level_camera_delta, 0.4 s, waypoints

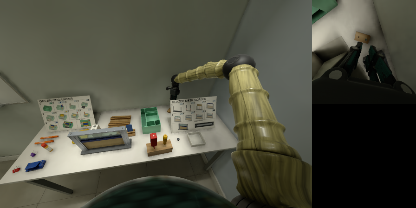R 174 672 815, 0 100 0, 57 1 82, 21. Base. Camera 824, 0 66 75, 100 0 0

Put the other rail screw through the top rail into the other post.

R503613504500499500500 B500500500
